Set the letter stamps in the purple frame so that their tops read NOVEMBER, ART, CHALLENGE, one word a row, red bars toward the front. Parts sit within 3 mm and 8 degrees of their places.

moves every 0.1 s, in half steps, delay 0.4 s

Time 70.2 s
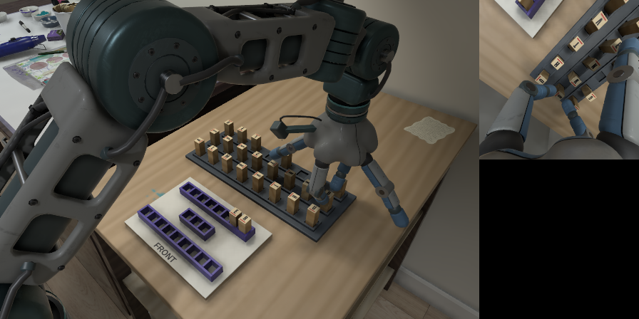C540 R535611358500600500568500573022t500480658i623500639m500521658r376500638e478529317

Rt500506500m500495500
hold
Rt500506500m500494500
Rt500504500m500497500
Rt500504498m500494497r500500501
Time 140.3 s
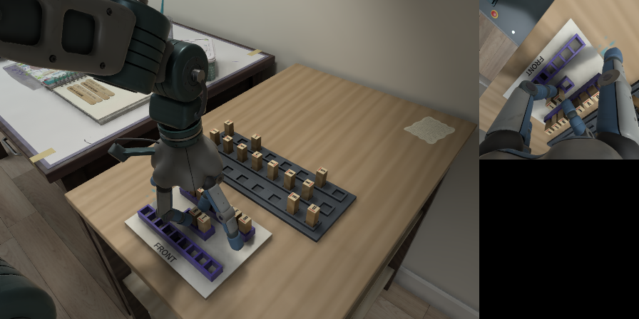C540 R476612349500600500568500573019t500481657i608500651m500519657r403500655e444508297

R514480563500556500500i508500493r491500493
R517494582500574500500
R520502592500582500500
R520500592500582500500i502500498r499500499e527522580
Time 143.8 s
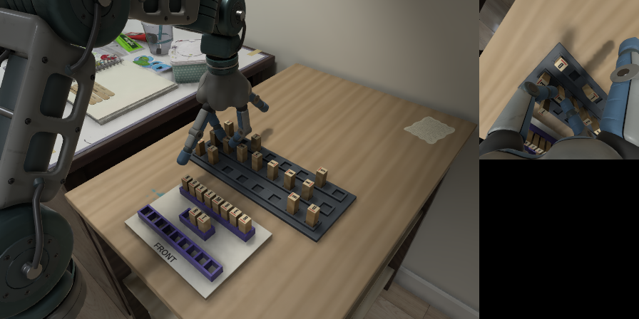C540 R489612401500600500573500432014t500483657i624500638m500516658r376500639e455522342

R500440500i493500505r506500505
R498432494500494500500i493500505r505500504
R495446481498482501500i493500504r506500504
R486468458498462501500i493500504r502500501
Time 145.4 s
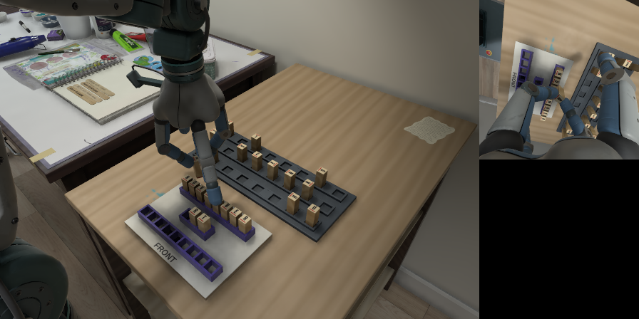C540 R476597364501600501591499542011t500485656i598500655m500515656r393500652e444508304

R498530494
R499534498
R501528502500500500500
R500520500
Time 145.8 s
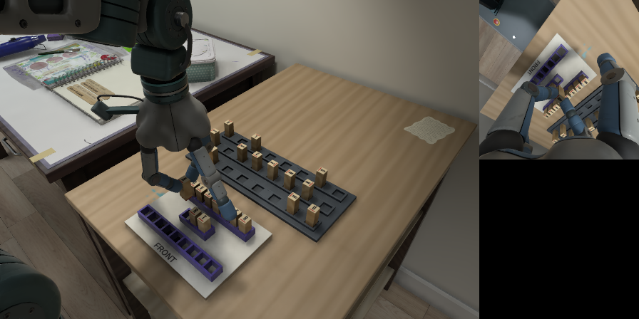C540 R473597353501600500570499571011t500485656i598500655m500515656r391500650e440507293

R500508500
hold
hold
R501502502
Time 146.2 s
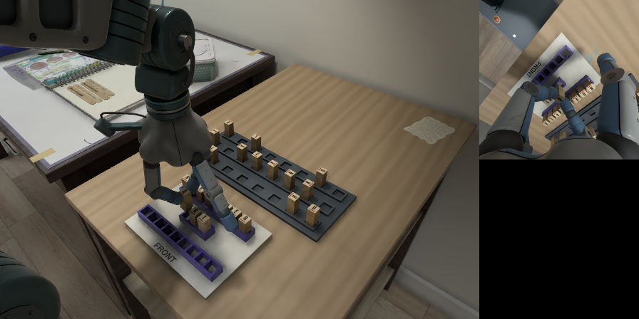C540 R472604352500600500568500573011t500485656i598500655m500515656r391500650e442507295

R501506502
R501510502
R500512500
R499512498
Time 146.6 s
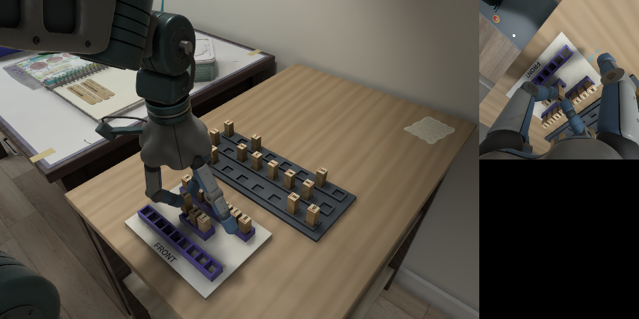C540 R472605352500600500568500573011t500485656i598500655m500515656r391500650e442507296

R500512500
R500512500
R500512500
R500510500
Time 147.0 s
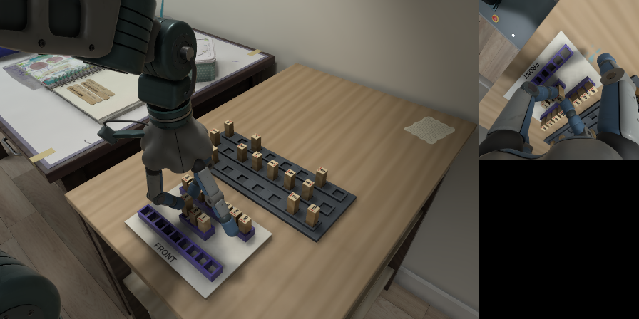C540 R472607353500600500568500573011t500485656i598500655m500515656r391500650e442507297

R500510500
R500512500
R500510500
hold
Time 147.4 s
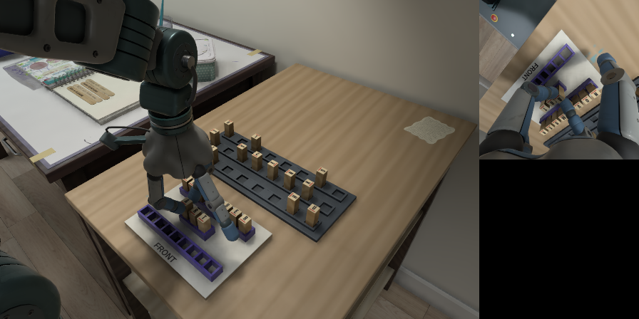C540 R472610353500600500568500573011t500485656i598500655m500515656r391500650e443508298

hold
Rt500506498m500490495
Rt500502499m500497498
Rt500499500m500501500
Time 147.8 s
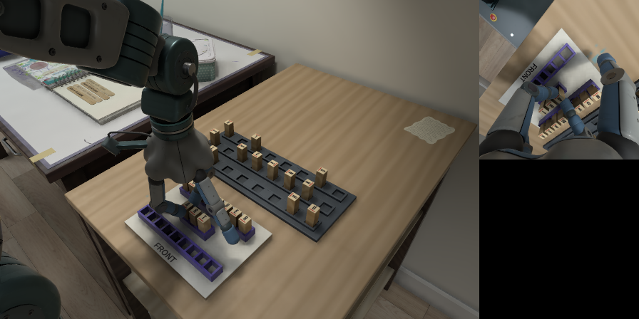C540 R472612353500600500568500573011t500485656i598500655m500515656r391500650e444508299

Rt500497500m500503500
hold
hold
R500498500i506500497m500502500r497500498
R500488500t500499501i514500492m500503501r493500495
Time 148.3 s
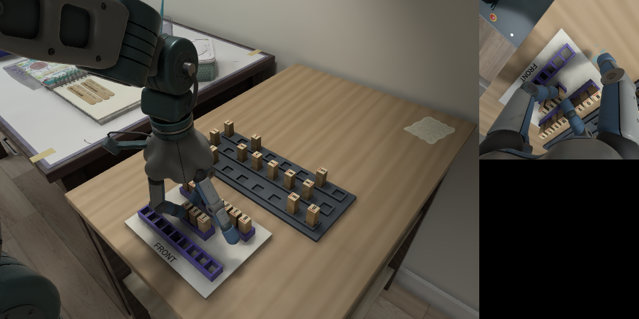C540 R472612353500600500568500573014t500483656i598500655m500516657r391500650e444508299

R501476502500502500500t500498501i515500491
R502468514500512500500i514500491m500502501r494500495
R505466532500526500500i511500492r494500495
R509478560500550500500t500499500i509500494m500501500r494500495
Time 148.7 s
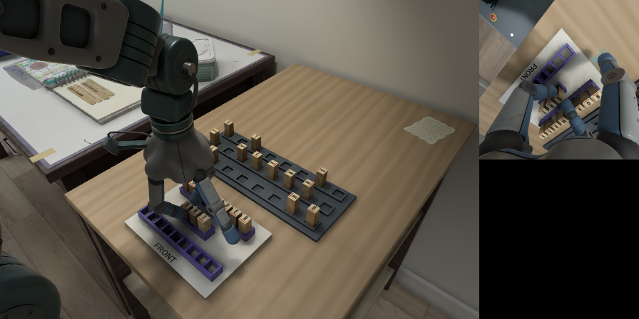C540 R472611353500600500568500573018t500481656i600500654m500518657r390500649e444508299

R511492584500570500500i507500495r494500495
R511500599498580501500i506500495m500501500r495500495
R512500601500582500500e520520586
R514500600501584498500e519524582
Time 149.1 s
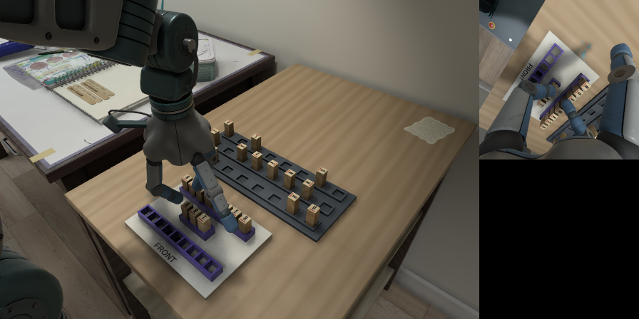C540 R473605357500600500578500563022t500480657i617500644m500520657r382500643e443507299

R515502598501584498500
R513502598502582499500
R511500597502580499500
R511500582501570498500
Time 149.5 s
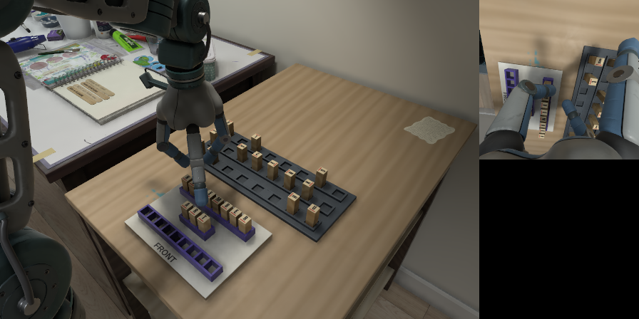C540 R476604378499600500600501509023t500479657i623500639m500521657r376500639e446510316

R508502566501556498500
R506506544502536499500
R505508526502520499500
R503508510502510499500
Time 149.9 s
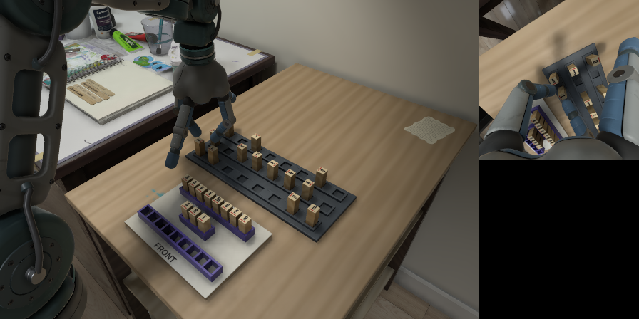C540 R478604398499600499588500452023t500479657i624500638m500521657r376500638e449516334

hold
R500500500
hold
R501502502
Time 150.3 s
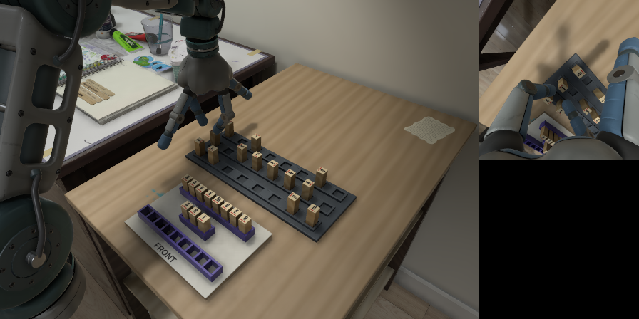C540 R480606406500600500573500432023t500479657i624500638m500521657r376500638e450521344

R506512507
R512522511
R511528509
R505524503
R500514500
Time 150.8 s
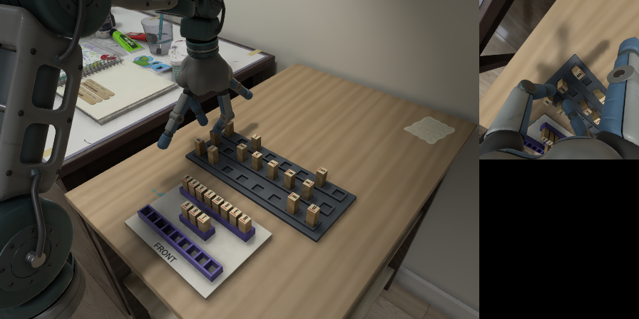C540 R480606406500600500573500431023t500479657i624500638m500521657r376500638e450521344

R500504500
hold
hold
Rt500504500m500495500
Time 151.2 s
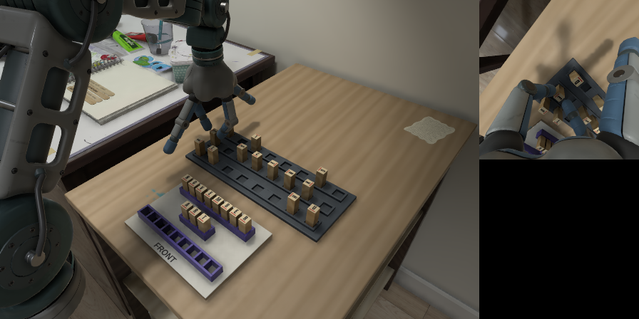C540 R482611408500600500573500432023t500479657i624500638m500521657r376500638e452523347

hold
Rt500504500m500495500
Rt500505500m500495500
Rm500495500
Rt500501499m500497498
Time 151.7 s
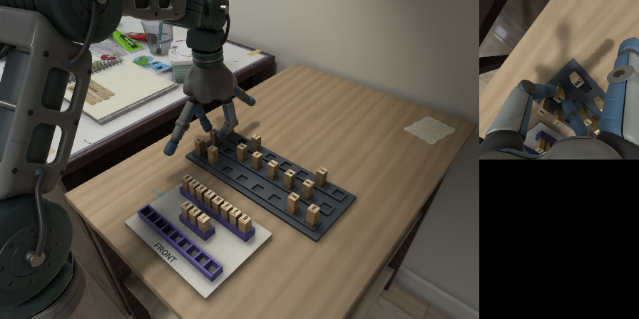C540 R481612408500600500573500432022t500480657i624500638m500520657r376500638e452523347

Rt500504497i498500502m500491495r502500502
Rt500508495i494500505m500486491r506500505
Rt500509495i493500506m500485492r507500506
R500492500t500509495i493500506r507500506
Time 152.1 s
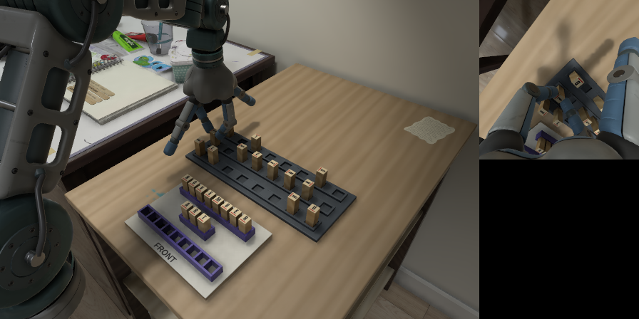C540 R481612408500600500573500432013t500484658i624500638m500516659r376500638e452523347

R500478500i493500505r507500505
R500452500t500509496i493500505r507500505
R499432496500498500500i493500505r507500505
R499436482500490500500i493500505r507500505
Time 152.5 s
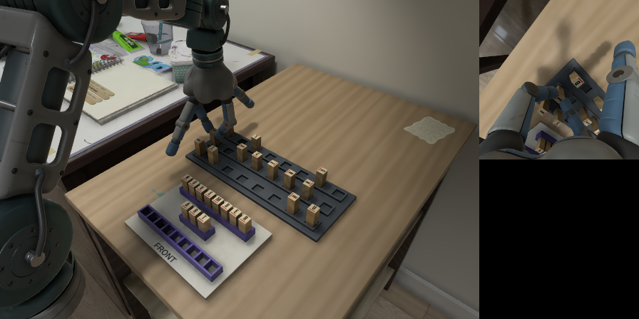C540 R481612408500600500573500432011t500485657i618500643m500514657r382500643e452523347

R501456460498478501500i493500505r507500505
R505478424498458501500
R504492391500440500500i499500501r501500501
R504498374500432500500i503500498r497500498
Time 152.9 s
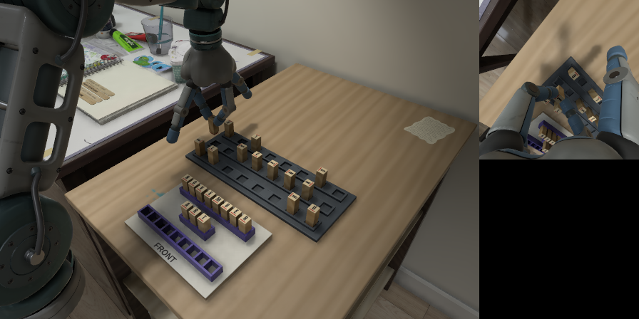C540 R481601408500600501574500433011t500485657i611500649m500514657r389500649e450521345

R503498372498432501500
R504500374498432501500e492478392
R503500372498430501500
R505500372499430502500
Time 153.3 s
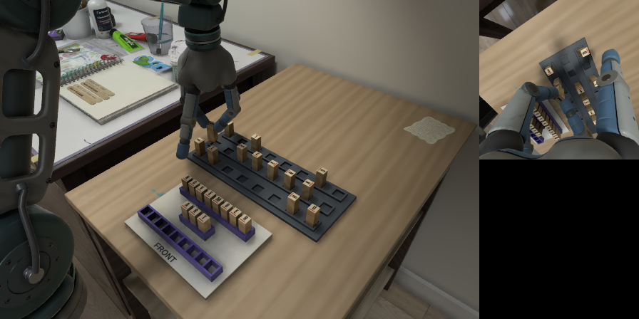C540 R482597390500600501592500461011t500485657i606500652m500514657r394500652e449514331

R504500376499430502500
R504500374498432501500
R504500376498434501500
R503500393498442501500
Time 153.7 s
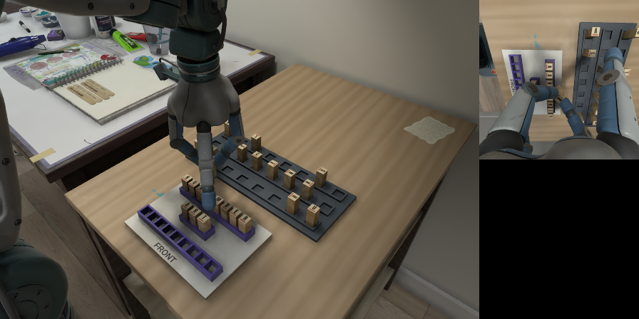C540 R483597363501600501599499511011t500485657i608500651m500514657r392500651e446509307

R503500416498452501500
R501504446498468501500
R501510468498482501500
R501524487
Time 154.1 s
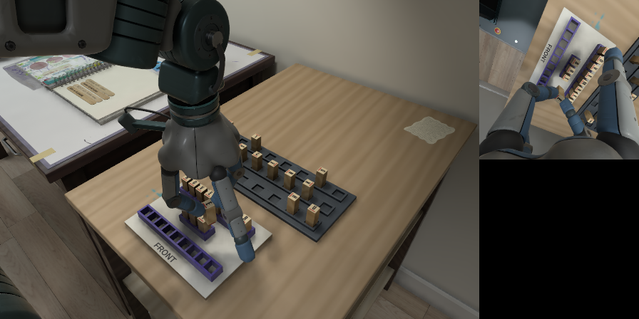C540 R484597337500600501582499557011t500485657i609500651m500514657r392500651e441506287

R501534496
R500532500
R500524500
R500512500500500500500
